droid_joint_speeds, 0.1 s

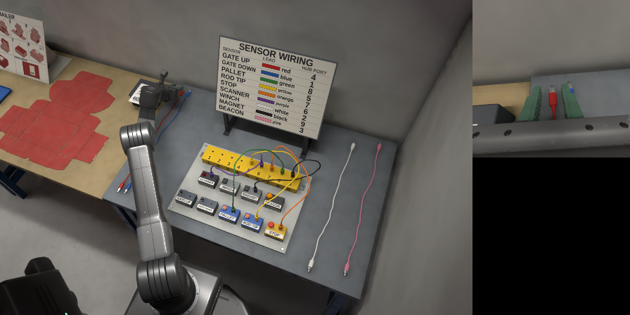R joints -33 80 36 -65 32 -96, 883 369 880, 81 -4 -58, -5 -100 0, 29. Torso joints 463. Base. Camera -119 -367 2116, 49 24 -84, 34 -94 -6

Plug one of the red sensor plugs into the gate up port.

[0.00, 0.00, 0.00, 0.00, 0.00, 0.00, 0.74, 0.000, 0.000, 0.000, 0.00]
